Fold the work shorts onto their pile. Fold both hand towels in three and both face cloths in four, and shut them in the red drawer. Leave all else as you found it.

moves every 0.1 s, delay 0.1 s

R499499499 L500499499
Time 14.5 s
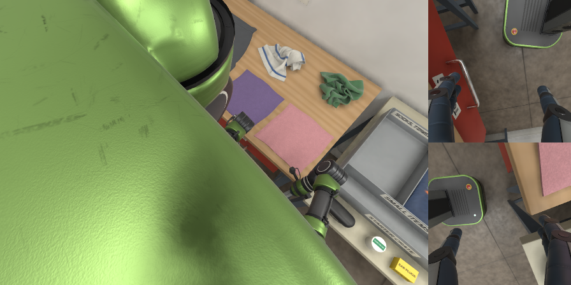C569 R582729280500600500590500544126t500425646i512574647m488574647e553647220 L510740333500600500410500456126t500575645i512426647m488426647e476653279 E564569

E491490
E468465
R500500499 E441434
L499500499 E421412
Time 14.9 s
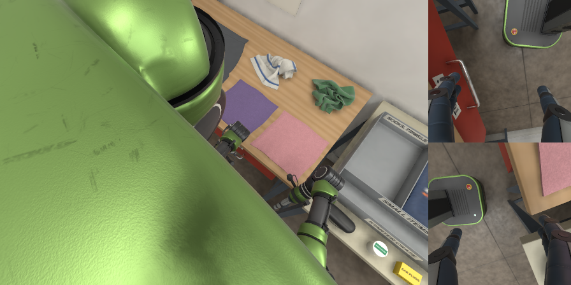C562 R577731287500600500584500554126t500425646i512574647m488574647e554649223 L500742332500600500415500447126t500575645i512426647m488426647e471655274 E558562

E419409
E437430
hold
hold
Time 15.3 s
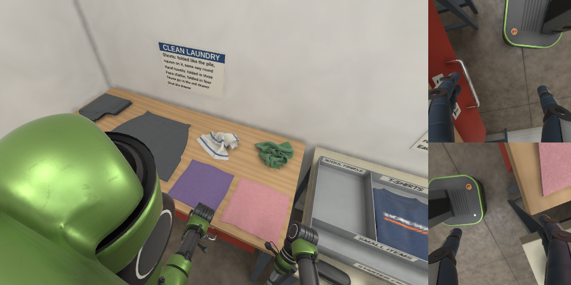C543 R558737303500600500565500576126t500425646i512574647m488574647e554655236 L471749324500600500434500424126t500575645i512426647m488426647e460661260 E541543

hold
hold
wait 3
R505493493503506499500t500508500i500492500m500492500 L509494494501496498500t500491500i500509500m500509500
R511487488505513499500t500512500i500488500m500488500 L517489489502491497500t500488500i500512500m500512500
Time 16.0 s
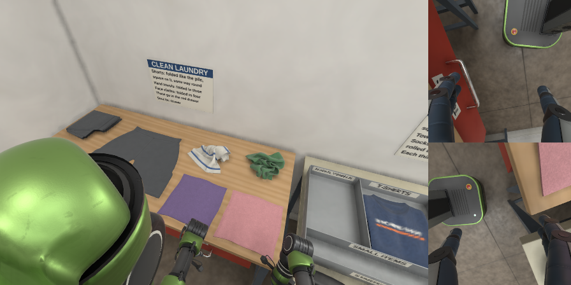C542 R557738304500600500564500577126t500426646i512573647m488573647e554656235 L470749323500600500436500423126t500575646i512426647m488426647e460661259 E540542

R516482483507518498500t500511500i500489500m500489500 L524485485503488495500t500489500i500511500m500511500
R517481482508519498500t500510499i500490499m500490499 L526484484504486495500t500489500i500511500m500511500
R517481481509520498500t500511500i500489500m500489500 L526485484503486495500t500489500i500511500m500511500
R517482482508520498500t500511500i500489500m500489500 L525485485503486494500t500489500i500511500m500511500
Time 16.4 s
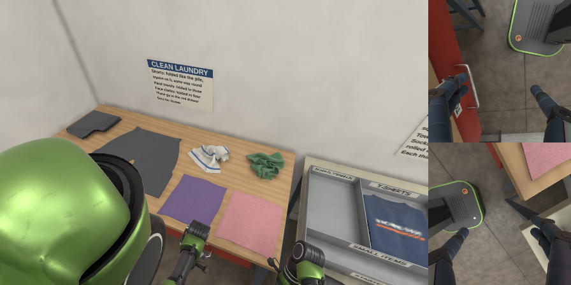C542 R562732299503600508578493562100t500441646i512558647m488558647e553660222 L477745319504600504447506415100t500559646i512442647m488442647e457660254 E540542

R517482482508520498500t500512500i500488500m500488500 L525486485503486494500t500489500i500511500m500511500
R517483483508520498500t500511500i500489500m500489500 L524486486503486494500t500489500i500511500m500511500
R517483483508519498500t500511500i500489500m500489500 L523486486503486494500t500489500i500511500m500511500
R517484483508519497500t500511500i500488500m500488500 L523486486503486494500t500489500i500511500m500511500
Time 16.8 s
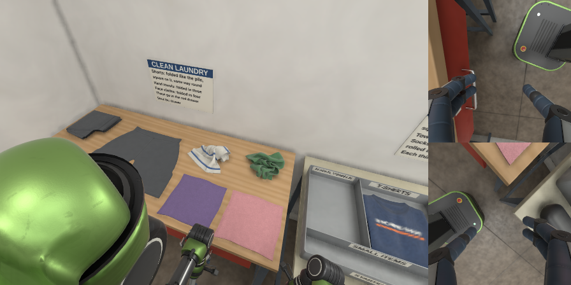C542 R568726294507598516590487542072t500455646i512544647m488544647e551662210 L486740314509599509462512408072t500545646i512456647m488456647e453659249 E540542

R517485483508519497500t500503500i500498500m500498500 L522486486503486494500t500498500i500502500m500502500
R516486483508520497500t500512498i500491499m500491499 L521487487503487494500t500489498i500509499m500509499
R517486484508520498500t500502500i500499500m500499500 L520487488503487494500t500498500i500501500m500501500
R517487485508520498500t500511498i500491499m500491499 L519488488503487494500t500489498i500509499m500509499
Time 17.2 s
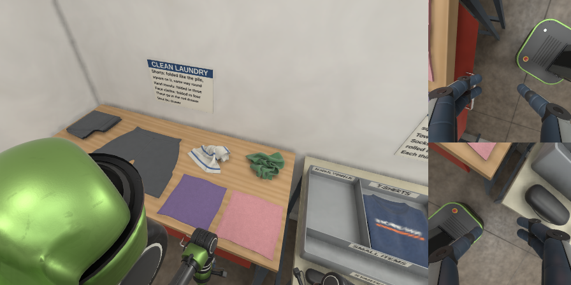C542 R574721289515596522596481519051t500466645i512535646m488535646e547662200 L493736310513598514478517404053t500535645i512465647m488465647e448657246 E540542

R517489485507520499500t500499500i500499500m500499500 L517489489503487495500t500499500i500501500m500501500
R516490485505520500500 L516489490502487496500t500501500i500501500m500501500
R517490486503520501500t500496501 L516489490500488496500
R517490486501521503500 L516489490499489497500
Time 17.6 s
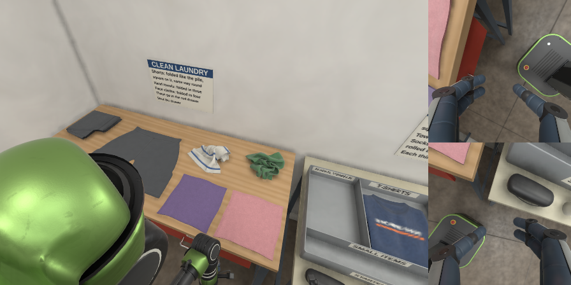C542 R580718284521595525598480495048t500467645i512532646m488532646e543662194 L500732307516597520494521402048t500533645i512468646m488468646e443656244 E540542

R518490487500521504500 L516490491498489497500
R517491487500521505500 L516490491498489497500
R518491487500521505500 L515490491498489497500
R517491486500521504500 L515490491498490497500
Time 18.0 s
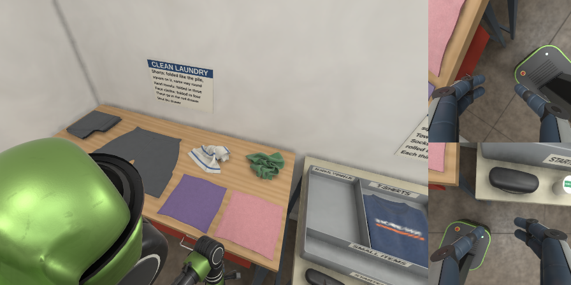C542 R586714280522596520594485471050t500466645i512533646m488533646e541662193 L505728304516597520508519402050t500534645i512467647m488467647e440655245 E540542

R517490486500521504500 L515490491498490497500
R517491487500520504500 L514490491498490497500
R518491487500520505500 L514490492498489497500
R518491488500521505500 L514490493498489498500
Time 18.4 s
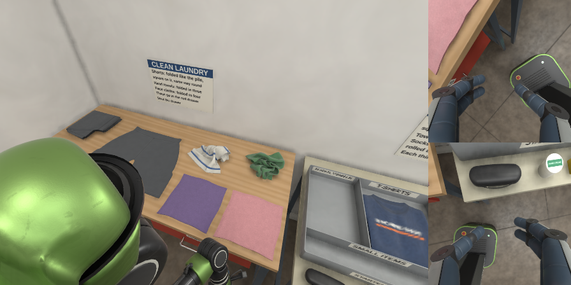C542 R592712275521597515586490449050t500466645i512533646m488533646e540662193 L510725302516597520520517403050t500534645i512467647m488467647e437655247 E540542

R518491487499521505500 L514491492498489498500
R518492487499521505500 L513491493499490498500
R518492487500520504500 L512491492499490497500
R518492488500521504500 L512491493498490497500
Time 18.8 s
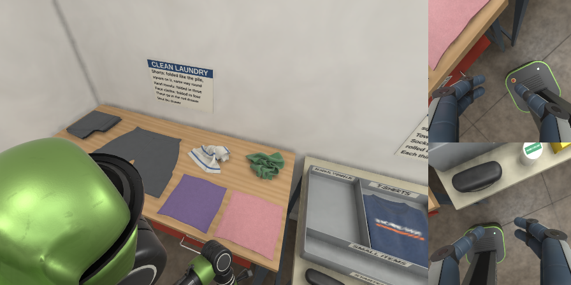C542 R598709271517598510571494430050t500466645i512533646m488533646e539662194 L515722299516597520532514406050t500534645i512467647m488467647e435655249 E540542

R517493488500521504500 L512491493498489497500
R517493488499521505500 L512491493498489497500
R517494488499521505500 L511492493498489497500
R518494488500521505500 L510492494498490498500
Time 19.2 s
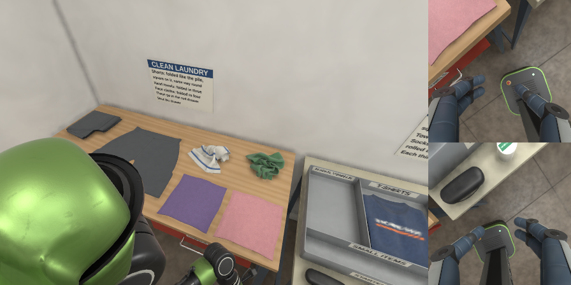C542 R604706267514599506552498415050t500466645i512533646m488533646e540662195 L519719297516597520544511411050t500534645i512467647m488467647e433654251 E540542

R518495488500520505500 L510493494498490498500
R518495488500520504500 L509492494498490497500
R518495488499521504500 L509493494498489497500
R517496488499521504500 L508493495498489497500
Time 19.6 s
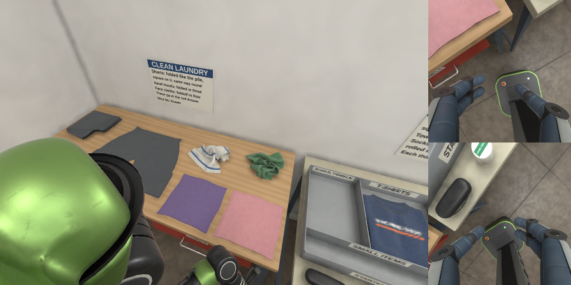C542 R610705263509600503531500405050t500466645i512533646m488533646e540662197 L522717295516597520555508417050t500534645i512467647m488467647e431654252 E540542

R517496488500521505500 L507493495498489497500
R518497489500521505500 L506494495498490497500
R518498489500521505500 L506494496498490498500
R517498489499519504500 L505495496498490498500
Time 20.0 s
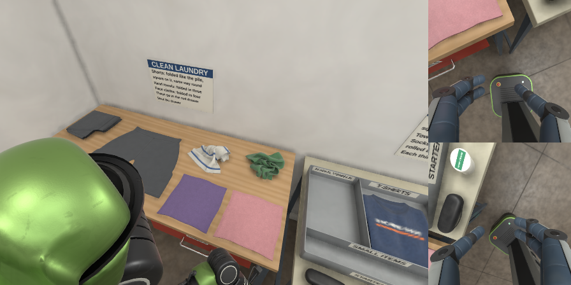C542 R616704259503600501507501400050t500466645i512533646m488533646e542662199 L525715294517597520565504424050t500534645i512467647m488467647e429654254 E540542

R512498492500514503500 L503496498
L501498498500496499500
hold
hold
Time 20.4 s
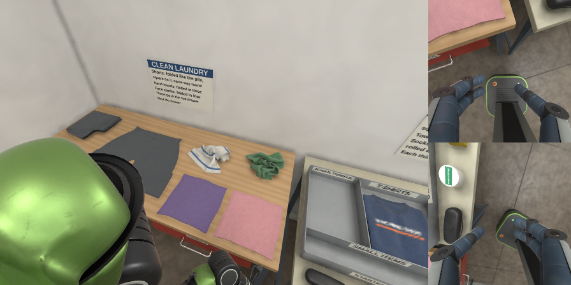C542 R620703257500600501492501400050t500466645i512533646m488533646e543662200 L526713293516597520571502429050t500534645i512467647m488467647e428653255 E540542

hold
hold
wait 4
B500502501
B502508504
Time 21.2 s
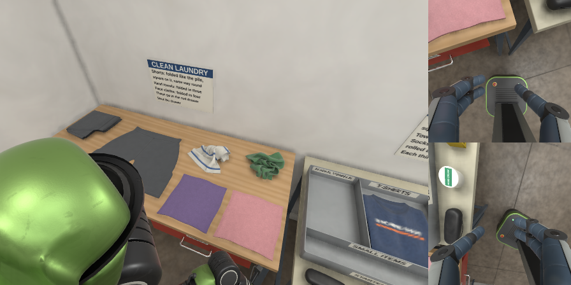C542 R620703257500600501491501400050t500466645i512533646m488533646e543662200 L526713293517597520571502430050t500534645i512467647m488467647e428653255 E540542

R498499500 B504517509
L498500502 B506526514
B507535519
B509543523
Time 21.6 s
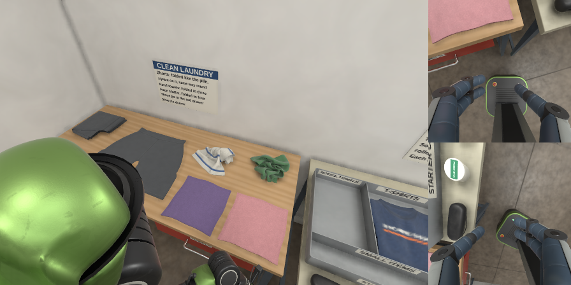C542 R619704258500600501491501400050t500466645i512533646m488533646e540662203 L525713294516597520571503430050t500534645i512467647m488467647e425653257 E540542

B510549527
B511555530
B512560533
B513564535
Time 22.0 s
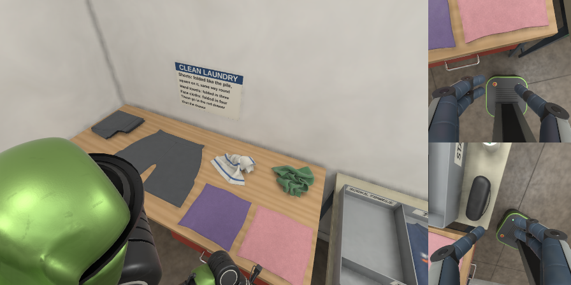C542 R619703257500600501491501400050t500466645i512533646m488533646e541662203 L526713293516597520571503430050t500534645i512467647m488467647e425653257 E540542

B513566536
B513568537
B513568537
B513567536
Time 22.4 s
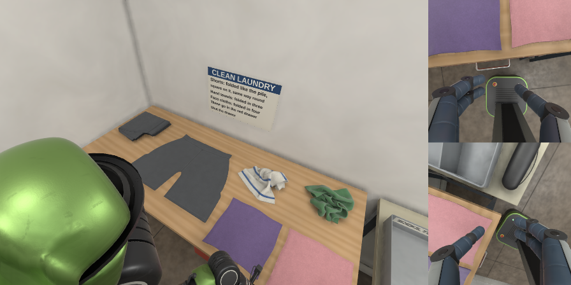C542 R619703257500600500491500400050t500466645i512533646m488533646e541662203 L526714293516597520571502430050t500534645i512467647m488467647e425653256 E540542

B513564535
B512561533
R500500498500500500500 B511556531
B510550527
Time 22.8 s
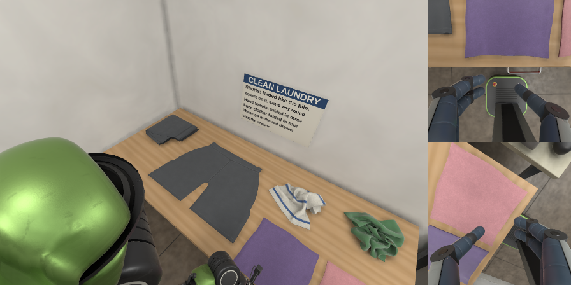C542 R620703257500600500491500400050t500466645i512533646m488533646e542662202 L526714293517597520571502429050t500534645i512467647m488467647e426653255 E540542

B509544524
B508536520
B506528515
B504519510
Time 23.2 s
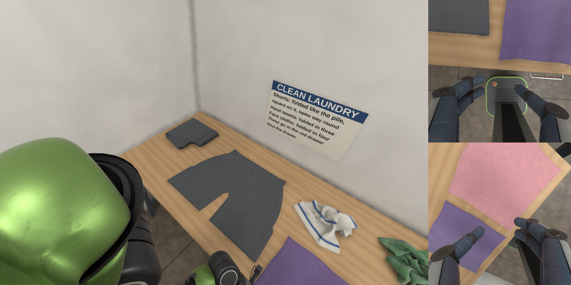C542 R620703256500600500491500400050t500466645i512533646m488533646e543662199 L527713292517597520571502429050t500534645i512467647m488467647e428653254 E540542

B503510506
hold
hold
hold
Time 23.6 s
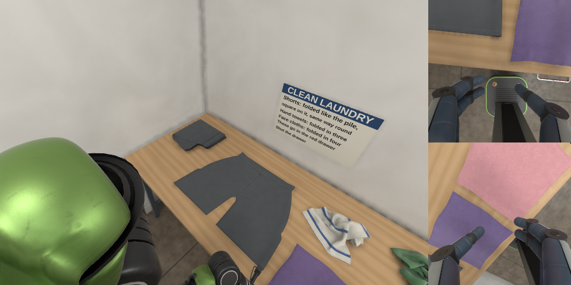C542 R620703256500600500491500400050t500466645i512533646m488533646e544662199 L526713293517597520571502429050t500534645i512467647m488467647e428653254 E540542

hold
hold
hold
B502501502
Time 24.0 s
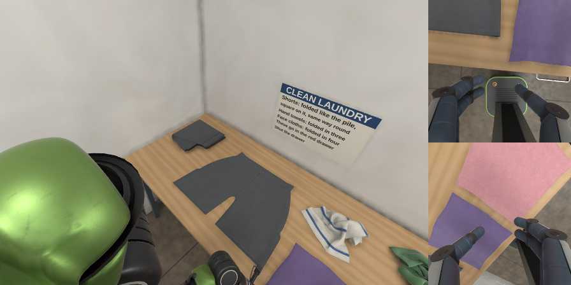C542 R619703257500600500491500400050t500466645i512533646m488533646e543662200 L526713293517597520571502430050t500534645i512467647m488467647e428653255 E540542

B508506508
B516512516
B525518524
B532524532
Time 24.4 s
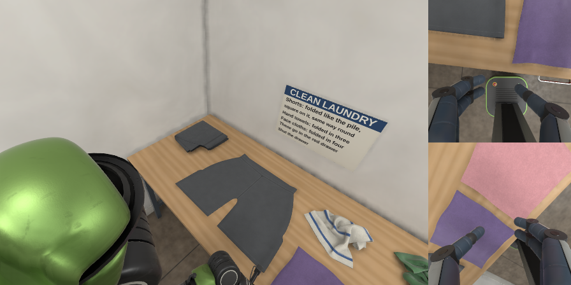C542 R619703258500600501491501400050t500466645i512533646m488533646e543662205 L526713294517596521571503430050t500534645i512467647m488467647e428654259 E540542

B539530539
B544535545
B548538549
B551541552
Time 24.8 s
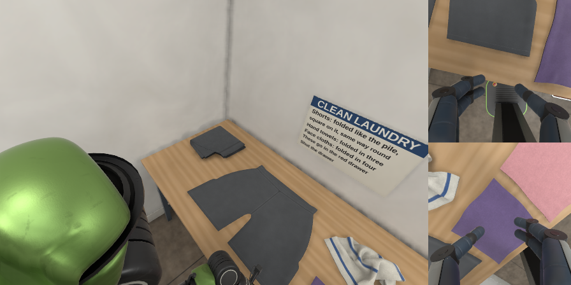C542 R619703257500600500491500400050t500466645i512533646m488533646e543662204 L526713293516597520571503430050t500534645i512467647m488467647e427653257 E540542

B552542554
B552542555
B551541554
B550539551
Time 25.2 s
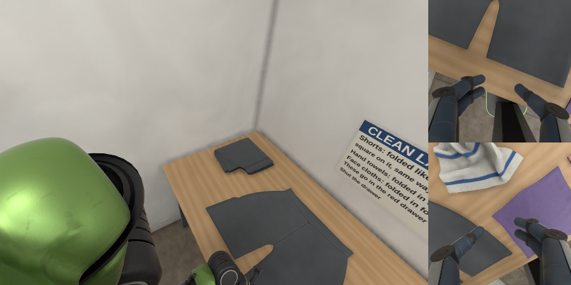C542 R619704257500600500491500400050t500466645i512533646m488533646e543662204 L526714293516597520571502430050t500534645i512467647m488467647e427653257 E540542

B546536547
B541532541
B534527535
B527521528
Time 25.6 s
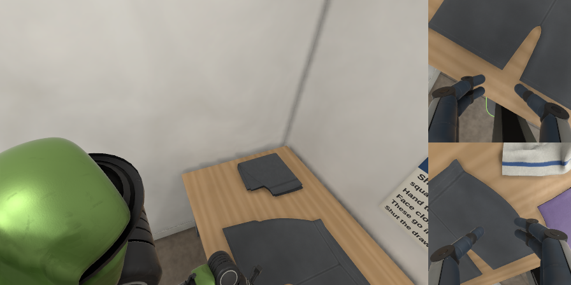C542 R619703256500600500491500400050t500466645i512533646m488533646e543662200 L526714292517597520571502430050t500534645i512467647m488467647e427653254 E540542

B520515520
B512508512
hold
hold
